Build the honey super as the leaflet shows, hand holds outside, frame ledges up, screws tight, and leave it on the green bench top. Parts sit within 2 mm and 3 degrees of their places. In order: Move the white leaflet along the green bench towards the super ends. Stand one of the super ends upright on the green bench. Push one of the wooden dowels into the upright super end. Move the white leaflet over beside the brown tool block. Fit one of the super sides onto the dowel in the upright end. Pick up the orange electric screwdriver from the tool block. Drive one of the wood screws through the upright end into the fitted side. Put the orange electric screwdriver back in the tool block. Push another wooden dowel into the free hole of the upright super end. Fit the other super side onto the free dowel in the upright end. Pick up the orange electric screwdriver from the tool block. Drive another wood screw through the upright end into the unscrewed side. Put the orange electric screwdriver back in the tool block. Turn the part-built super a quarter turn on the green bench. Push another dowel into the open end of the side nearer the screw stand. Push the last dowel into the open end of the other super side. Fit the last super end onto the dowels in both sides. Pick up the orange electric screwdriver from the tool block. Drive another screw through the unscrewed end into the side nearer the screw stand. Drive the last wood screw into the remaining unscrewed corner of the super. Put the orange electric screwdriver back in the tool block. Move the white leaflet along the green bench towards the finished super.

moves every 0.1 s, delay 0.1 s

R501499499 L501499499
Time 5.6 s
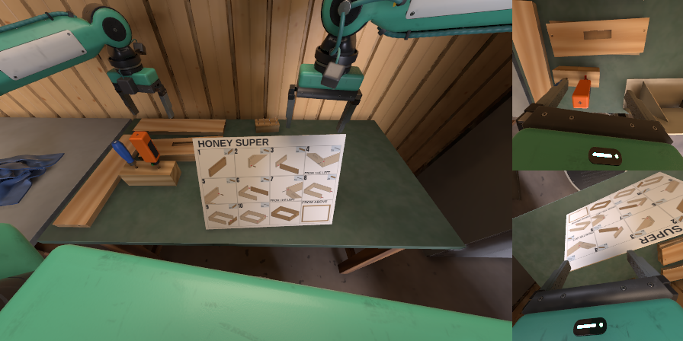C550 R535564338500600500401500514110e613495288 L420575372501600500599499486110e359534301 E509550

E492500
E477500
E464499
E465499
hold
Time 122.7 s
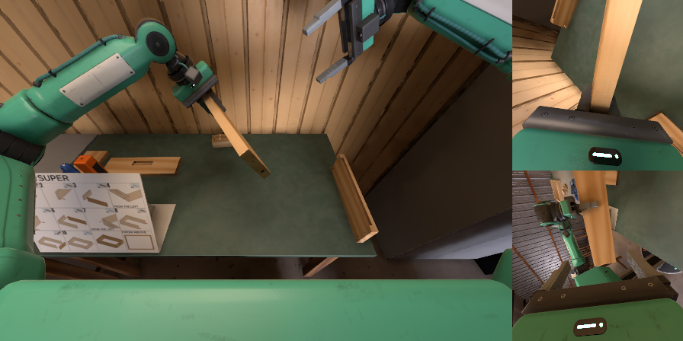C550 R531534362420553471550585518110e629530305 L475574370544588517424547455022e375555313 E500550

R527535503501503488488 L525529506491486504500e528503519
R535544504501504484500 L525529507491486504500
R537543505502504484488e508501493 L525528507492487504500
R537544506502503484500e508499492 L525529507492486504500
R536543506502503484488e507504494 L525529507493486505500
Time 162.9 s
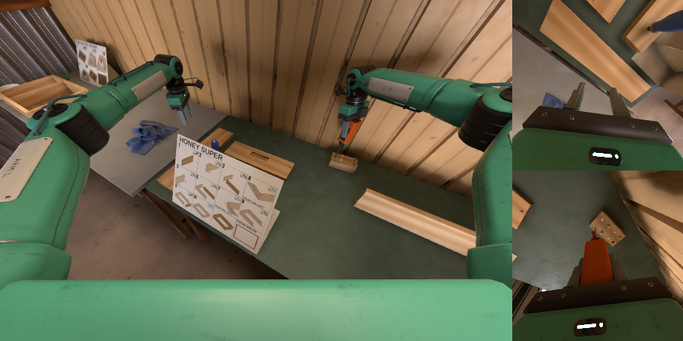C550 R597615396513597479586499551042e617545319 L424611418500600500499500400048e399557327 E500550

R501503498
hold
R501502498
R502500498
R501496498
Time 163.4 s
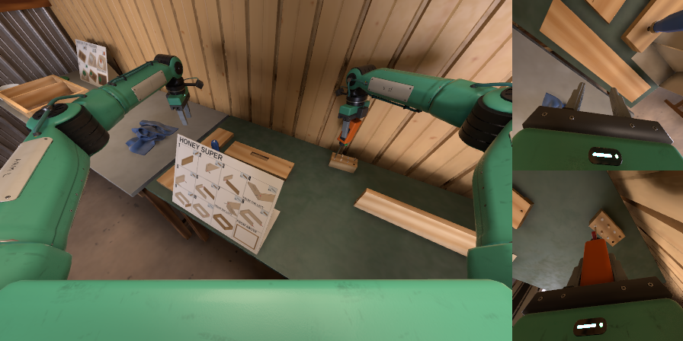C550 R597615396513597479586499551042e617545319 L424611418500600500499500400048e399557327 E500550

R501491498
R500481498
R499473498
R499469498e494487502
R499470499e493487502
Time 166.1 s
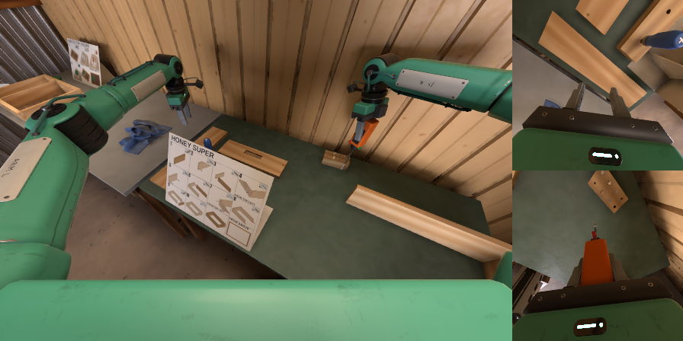C550 R597602375514597478586499551042e633536303 L424611417500600500499500400048e399557326 E500550

R501498498 B474453481
B470448479
B467443478
B466441477
B464439475
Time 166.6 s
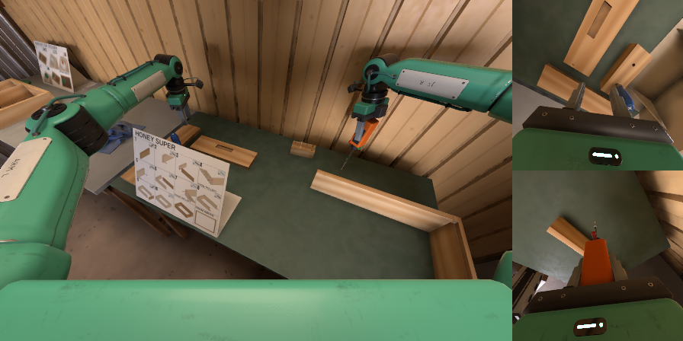C550 R597602375513597478586499551042e636536301 L424611417500600500499500400048e402557325 E500550

B464438474
B465439475
B465439475
B466442477
B469447479
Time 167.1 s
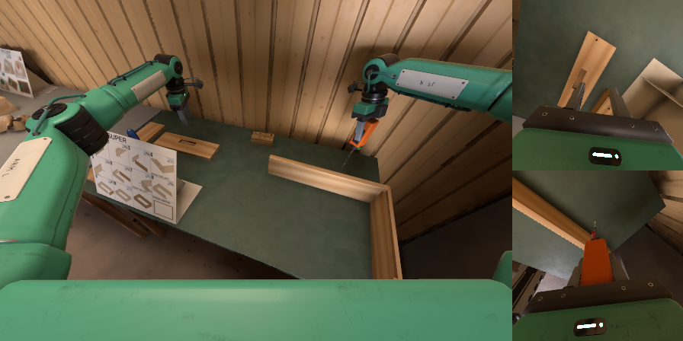C550 R597602375513597478586499551042e632536304 L424611417500600500499500400048e398557326 E500550

B472451480
B475456482
B479462485
B483470488
B487477490
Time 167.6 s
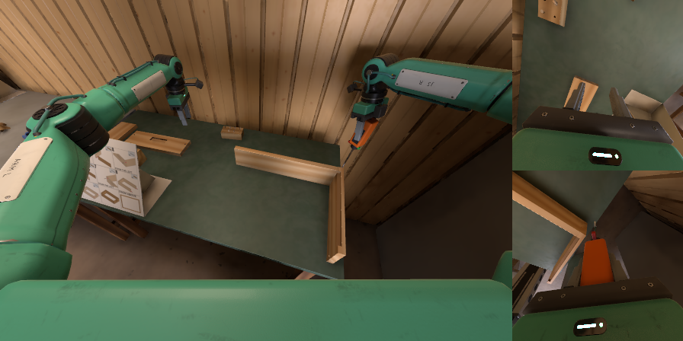C550 R596602376513597478586500551042e631536305 L423610418500600500499500400048e397557327 E500550

B492485494
hold
hold
hold
hold
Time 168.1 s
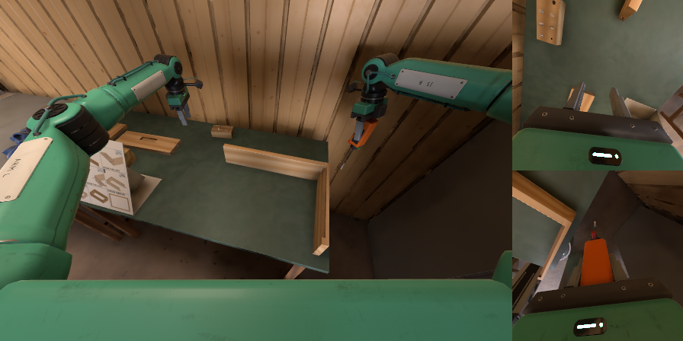C550 R596602376513597478586499551042e631536305 L423611418500600500499500400048e398557327 E500550

hold
R508503494502497507500 L522500490500502500500
R514509492504494514500 L543504484500505500500
R519513490505493518500 L554504480500506500500
R520512490506493518500 L554500481500506500500e513503504
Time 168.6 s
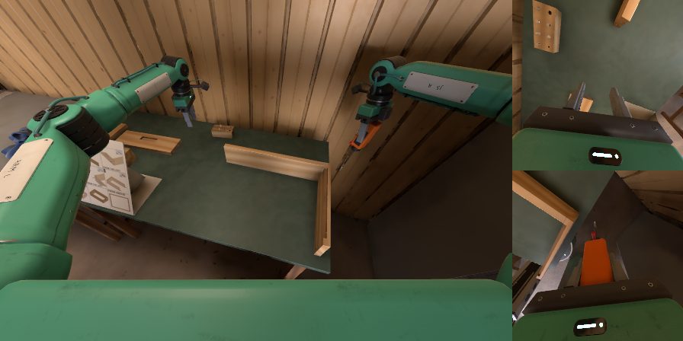C550 R601605373502598482583509556042e640540296 L436612414500600500495500400048e399559327 E500550

R519511490506493517500 L552501481500506500500e517501507
R518511490507493516500 L552501481500506500503e519500507
R517512490507493516500 L551502481500506499500
R517510491508494516500e515514476 L552502482500506499500
R518511490508494516500e513512477 L551506482500506500500
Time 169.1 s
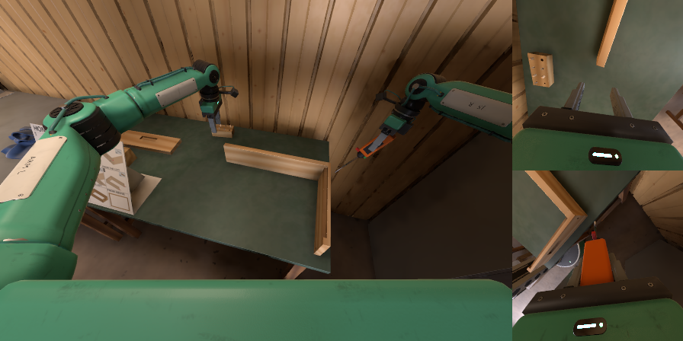C550 R610611369473596492569525568042e651548282 L464612404500600500484500401051e407558330 E500550

R518512490509494516500e511512479 L549511481500506500500
R517513490510494516500 L545520482500506500500
R516512491510494515500 L538527486500505499500
R516513491510494515500 L524534491500503499500
R515512491511495515500 L508534496
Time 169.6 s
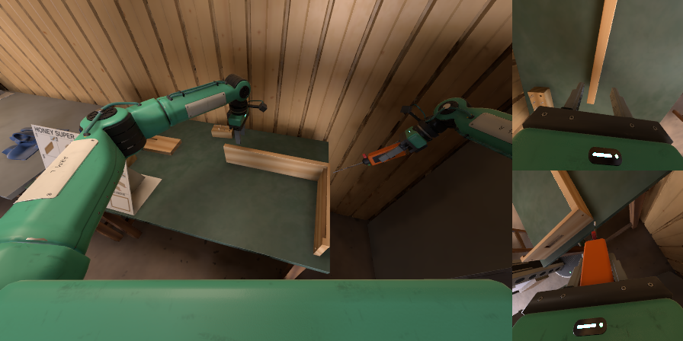C550 R619619365449586502554531578042e655555272 L486622397499600500475500403051e417564333 E500550

R515513490512495514500 L499523498
R515513491512495514500
R515514491512495514500
R514515491512496514500
R513515491513497514500
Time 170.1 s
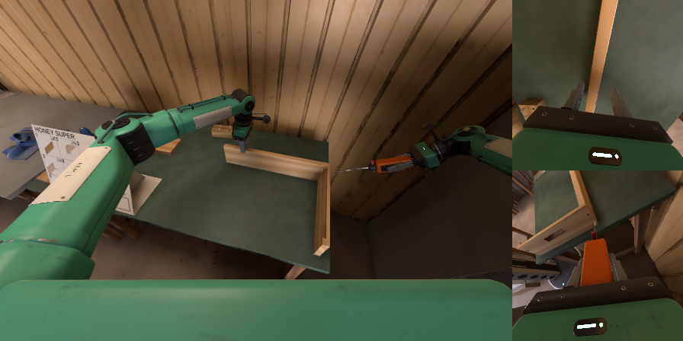C550 R628628360425565513537525590042e657562265 L488631396500600500474500403051e419569332 E500550

R512516491514497514500 L499499499
R510516492514498513500
R509518492514498513500
R506519494514498513500
R501520495513499512500
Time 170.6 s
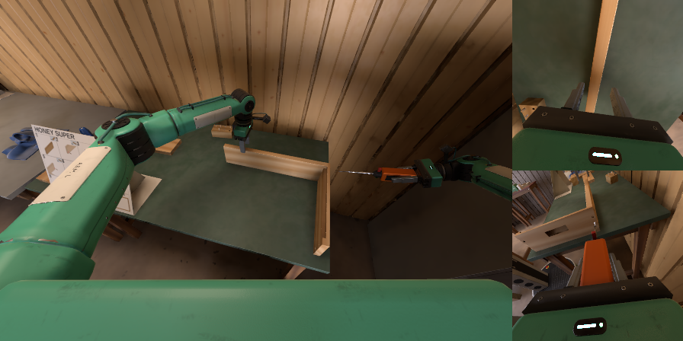C550 R634638357411540523529510595042e655572267 L488631396500600500474500403051e419569332 E500550

R491521498510500509500
R482520502507500506500
R482513503504499503500
R489505501
R495500499
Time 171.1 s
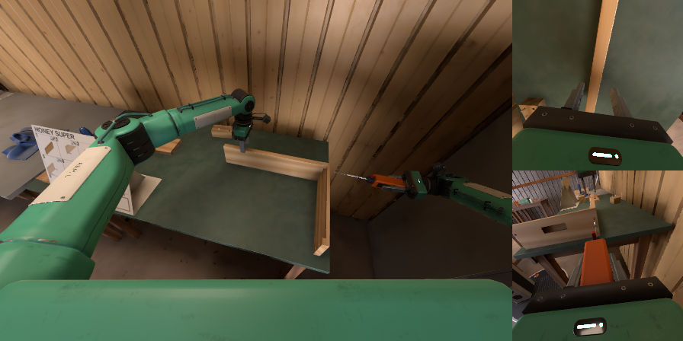C550 R629648357407525526527500596042e652581271 L488631396500600500474500403051e419569332 E500550

hold
R499498499
hold
hold
hold
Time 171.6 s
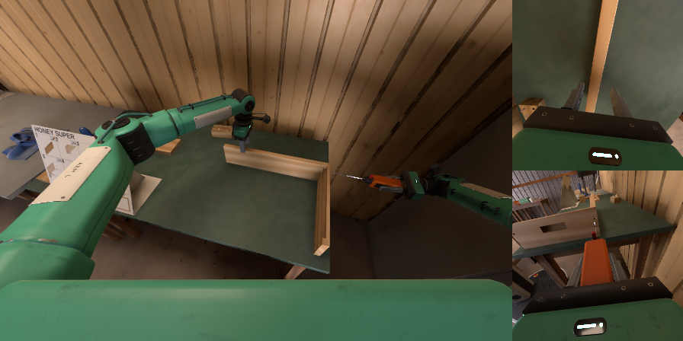C550 R629648357407525526527500596042e652581271 L488631396500600500474500403051e419569332 E500550

hold
hold
L498499499
L497500499
hold
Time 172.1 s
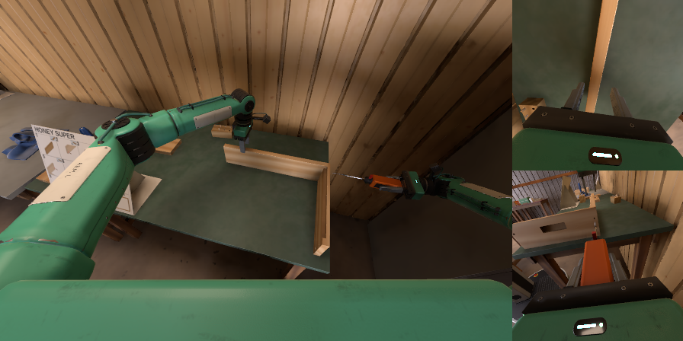C550 R629648357407525526527500596042e652581271 L488631396500600500474500403051e419569332 E500550

hold
hold
L500511502500501500500
L500524505
L500531503
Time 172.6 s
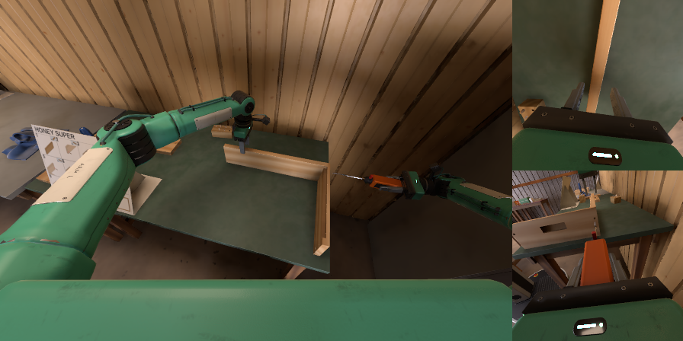C550 R629648357407525526527500596042e652581271 L488635397500600500473500404051e419570332 E500550

L499531501
L499530498e509514498
L499528498e509512498
L499517498
L499505499
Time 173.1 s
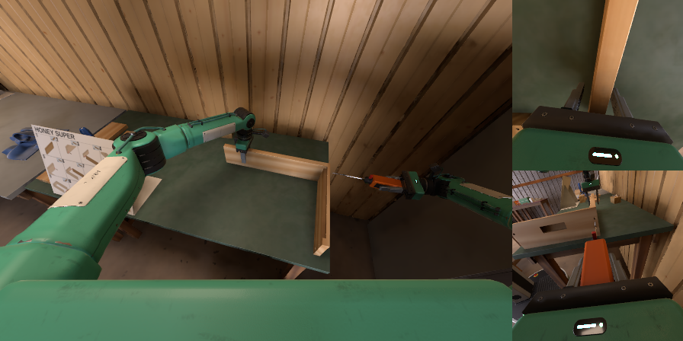C550 R629648357407525526527500596042e652581271 L488651398500600500473500404051e423578331 E500550

hold
L499498499500500500460
L499499499500500500460
L499499499500500500460
L499499498500500500473
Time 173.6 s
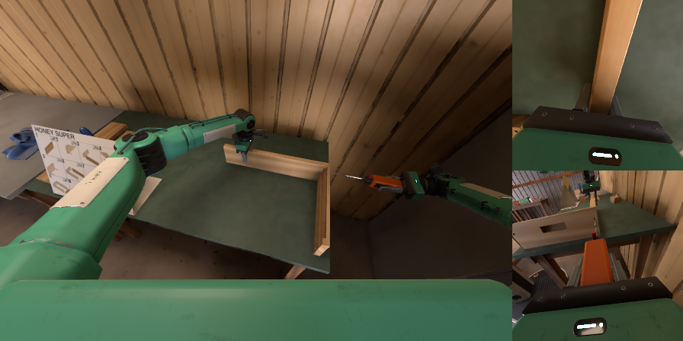C550 R629648357407525526527500596042e652581271 L488652398500600500473500404021e424579331 E500550

hold
L499499498500500500500
hold
hold
hold
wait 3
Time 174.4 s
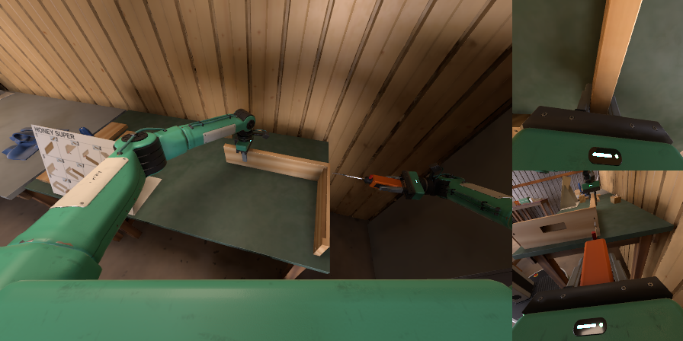C550 R629648357407525526527500596042e652581271 L488652398500600500474500404022e424579331 E500550

R492495501500500501500e498497505
R485494503
R484494504
R488497502
R491497501
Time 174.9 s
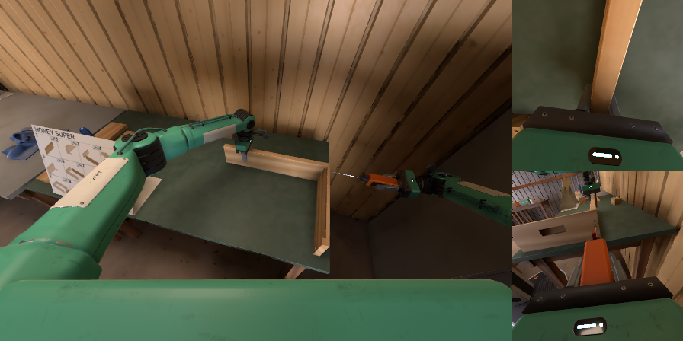C550 R624648359407525526527500596042e652579271 L488652398500600500474500404022e424579331 E500550

R491498501
R491499501
R490499502
R489499502
R489498502
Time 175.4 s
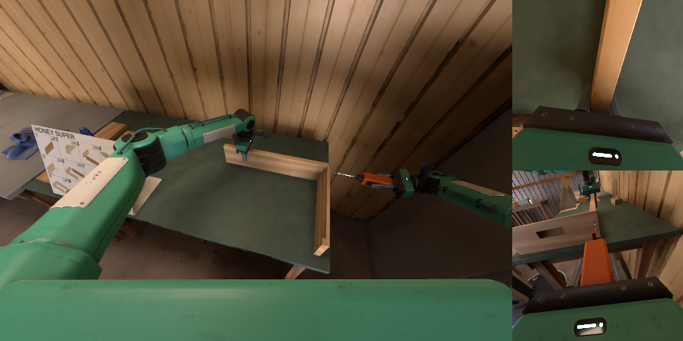C550 R620648360407525526527500596042e652579272 L488652398500600500474500404022e424579331 E500550

R493498500
R496498499
hold
hold
hold
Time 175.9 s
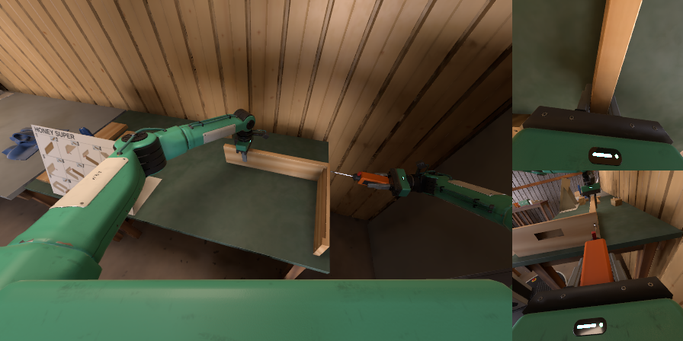C550 R617648361407524526527500596042e652579272 L488652398500600500474500404022e424579331 E500550

R495498500 L501499498
R492498501 L503499497
R490498502 L505499497
R487499502 L507499496
R486499502 L508499496
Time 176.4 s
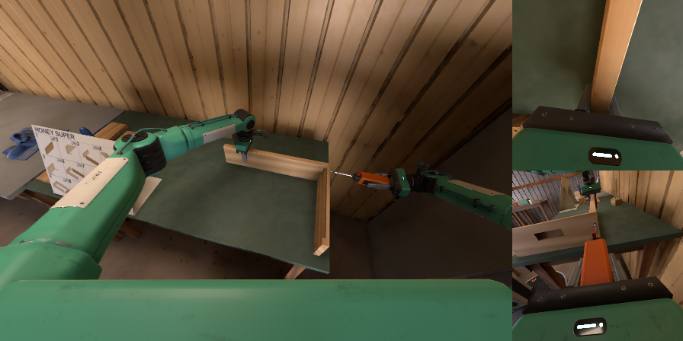C550 R617648361407525526527500596042e652579272 L488652398500600500474500404022e424579331 E500550

R485498502
R485498503 L509499496
R484498503
R484499503
R483499503 L510499495
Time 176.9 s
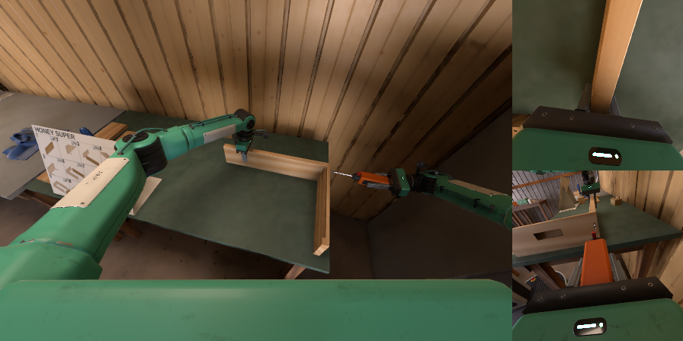C550 R617648361407525527527500596042e652579272 L488652398500600500474500403022e424579331 E500550

hold
R483499503 L511499495
hold
R483499503
hold
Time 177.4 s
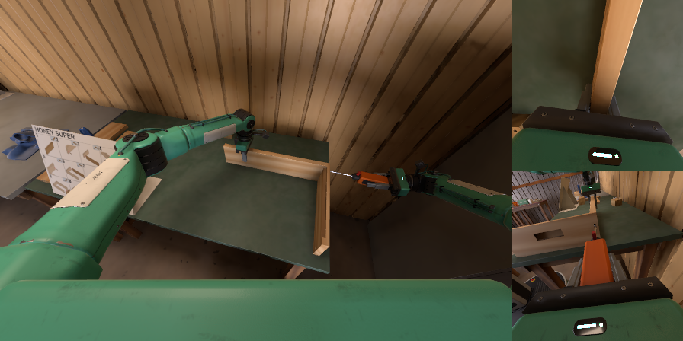C550 R617647361407525527527500596042e652579271 L488652398500600500474500403022e424579331 E500550

R483500504
hold
hold
R483499503
hold
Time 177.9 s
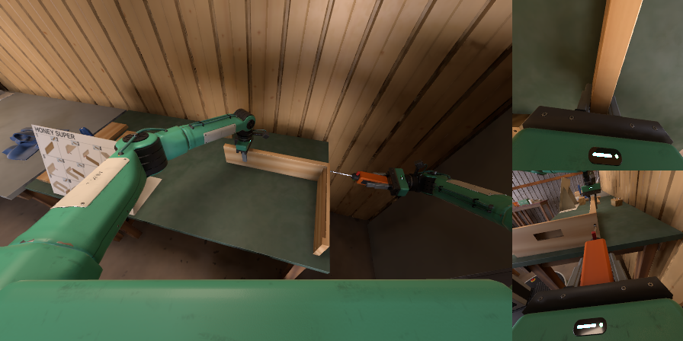C550 R616648361407524526527500596042e652579272 L488652398500600500474500403022e424579331 E500550

hold
hold
hold
R484500503
hold
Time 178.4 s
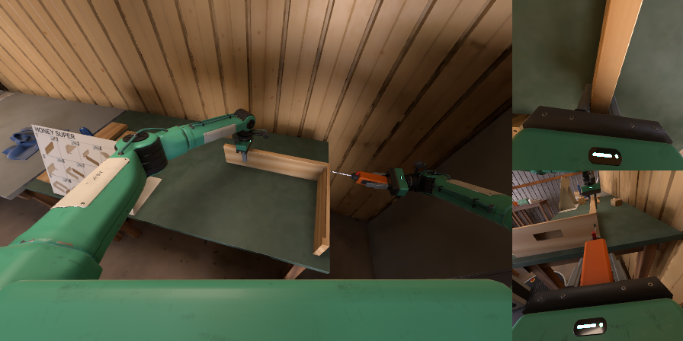C550 R616647361407524527527499596042e652579272 L488652398500600500474500403022e424579331 E500550

hold
R484499503
hold
hold
hold
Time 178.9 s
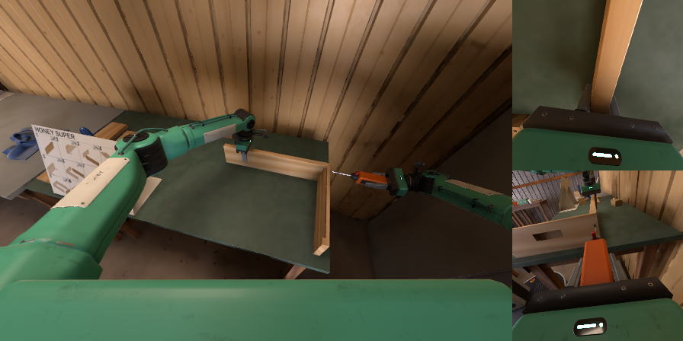C550 R615647361407524527527499596042e652579272 L488652398500600500474500403022e424579331 E500550

hold
R485500503
hold
hold
R485499502499500500500
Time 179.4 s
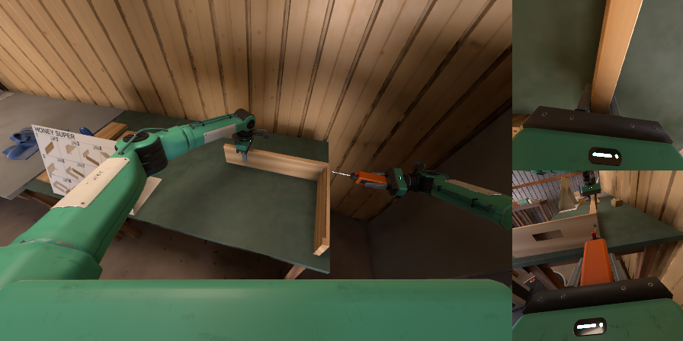C550 R615648362407524526527499596042e652580272 L488652398500600500474499403022e424579331 E500550

hold
hold
R486499503
L512499495
R486499503
